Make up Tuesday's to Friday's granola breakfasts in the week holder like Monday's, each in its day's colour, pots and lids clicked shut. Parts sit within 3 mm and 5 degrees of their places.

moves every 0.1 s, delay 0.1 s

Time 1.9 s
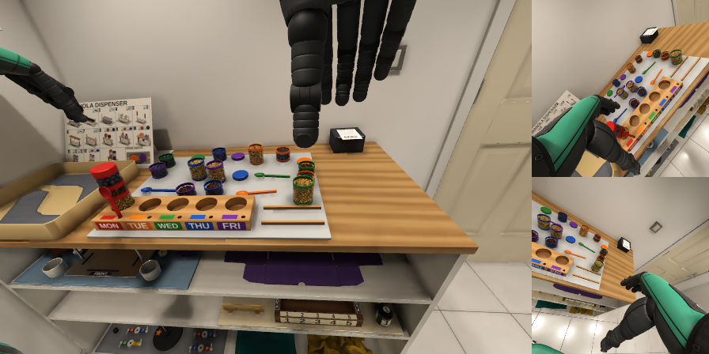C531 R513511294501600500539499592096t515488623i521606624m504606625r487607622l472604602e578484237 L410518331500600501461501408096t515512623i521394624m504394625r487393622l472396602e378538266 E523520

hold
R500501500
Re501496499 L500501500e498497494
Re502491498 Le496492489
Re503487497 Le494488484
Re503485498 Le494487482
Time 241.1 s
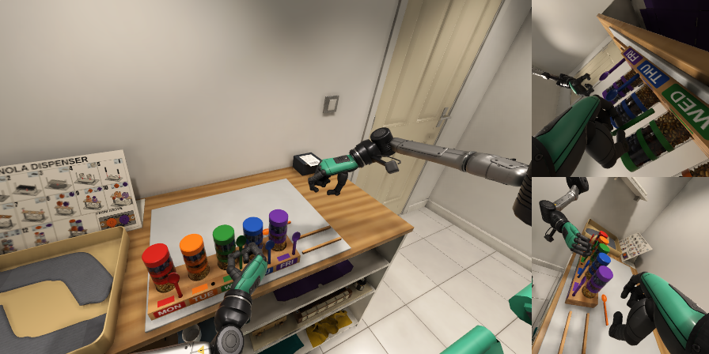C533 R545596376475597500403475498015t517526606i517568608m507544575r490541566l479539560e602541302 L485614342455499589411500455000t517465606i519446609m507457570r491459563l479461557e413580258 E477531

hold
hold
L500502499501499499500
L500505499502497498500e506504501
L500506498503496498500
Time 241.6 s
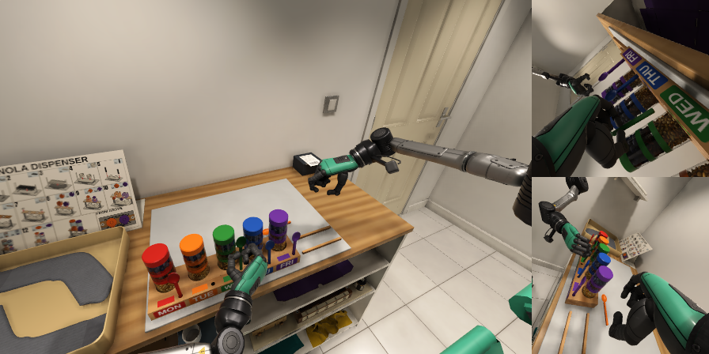C533 R545596376475597500403475498015t517526606i517568608m507544575r490541566l479539560e602541302 L485615342454499589411501454000t517465606i519446609m507457570r491459563l479461557e414581258 E477531

L500505498503496498500
L500505498502497498500
L500504499502498498500
L500503499
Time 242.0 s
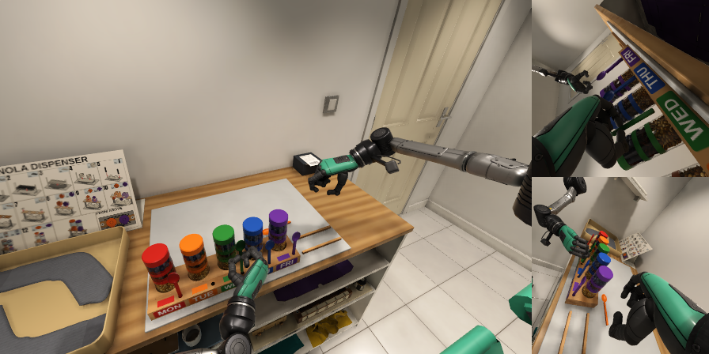C533 R545596376475597500403475498015t517526606i517568608m507544575r490541566l479539560e602541302 L485618341450497586414506450000t517465606i519446609m507457570r491459563l479461557e417584257 E477531

hold
hold
L500503500
L500506500
L500507500
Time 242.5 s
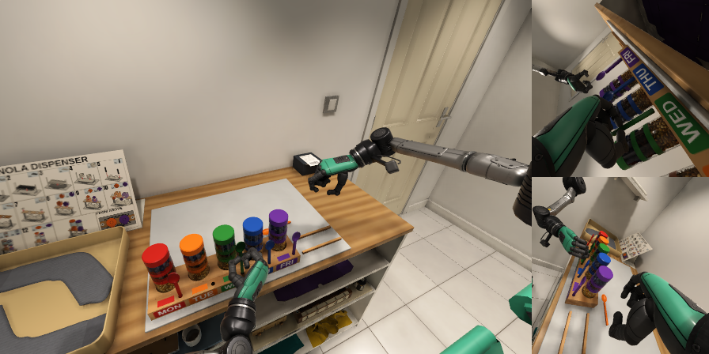C533 R545596376475597500403475498015t517526606i517568608m507544575r490541566l479539560e602541302 L485619341449497586414506450000t517465606i519446609m507457570r491459563l479461557e418585257 E477531

L500506500
L501504500
hold
hold
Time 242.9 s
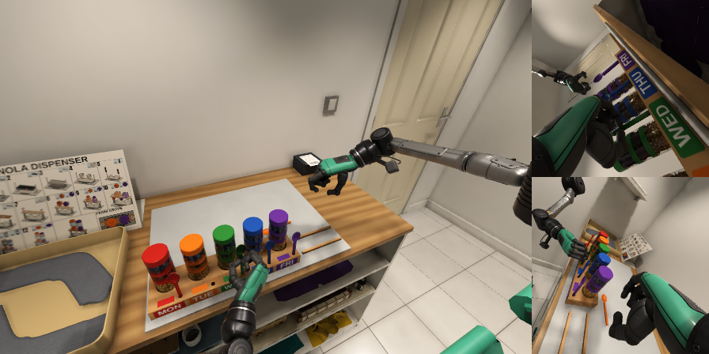C533 R545596376475597500403475498015t517526606i517568608m507544575r490541566l479539560e602541302 L485621341449497586414507450000t517465606i519446609m507457570r491459563l479461557e419585257 E477531

hold
L499505500
L499510500
L500512499
L501510500
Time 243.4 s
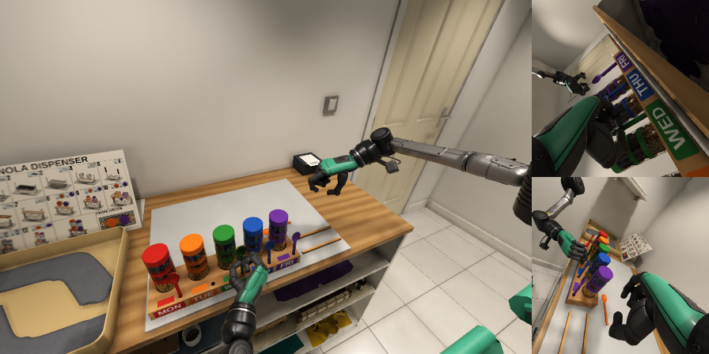C533 R545596376475597500403475498015t517526606i517568608m507544575r490541566l479539560e602541302 L485623341449497586414506450000t517465606i519446609m507457570r491459563l479461557e419586257 E477531

L500506500
hold
hold
hold
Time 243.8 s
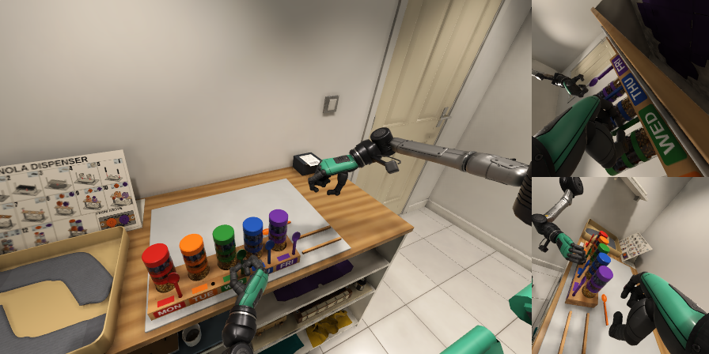C533 R545596376475597500403475498015t517526606i517568608m507544575r490541566l479539560e602541302 L485626341449497586414506450000t517465606i519446609m507457570r491459563l479461557e421587256 E477531

Lt501499500i500501500
Lt500501500i500501500
Li500499500
Lt500502500i500497500
Lt500504500i500494500m500500501r500500501
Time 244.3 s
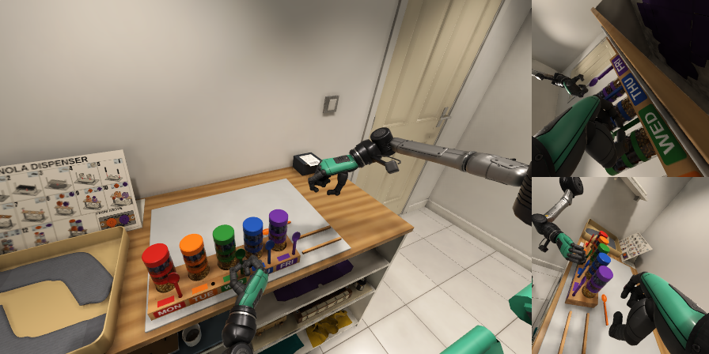C533 R545596376475597500403475498015t517526606i517568608m507544575r490541566l479539560e602541302 L485626341449497586414506450000t517466606i519446609m507457570r491459563l479461557e421587256 E477531

Lt500508501i499489500m500500502r500500502l500500501
Lt499509500i498488499m500500503l500500502
Lt500505500i498492499r500500502
hold
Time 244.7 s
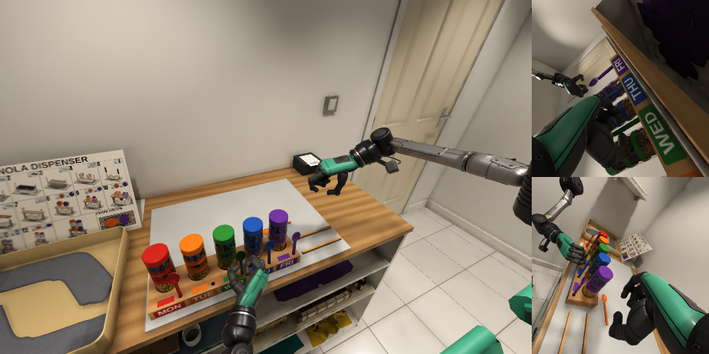C533 R545596376475597500403475498015t517526606i517568608m507544575r490541566l479539560e602541302 L485626341449497586414506450014t517474607i518434608m507457573r491459565l479461558e421587256 E477531

Lm500500501l500500501
hold
hold
hold
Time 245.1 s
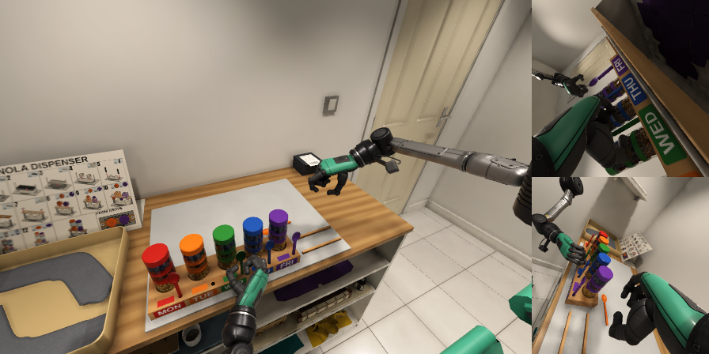C533 R545596376475597500403475498015t517526606i517568608m507544575r490541566l479539560e602541302 L485626341449497586414506450015t517475606i517432608m507457574r491459566l479461560e421587256 E477531

hold
hold
hold
hold
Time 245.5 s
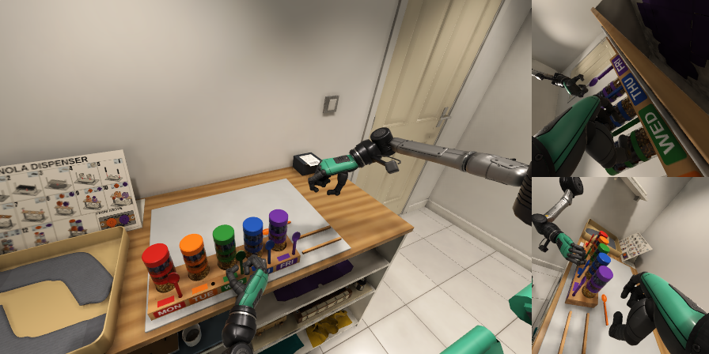C533 R545596376475597500403475498015t517526606i517568608m507544575r490541566l479539560e602541302 L485626341449497586414506450015t517475606i517432608m507457574r491459566l479461560e421587256 E477531

hold
hold
hold
hold
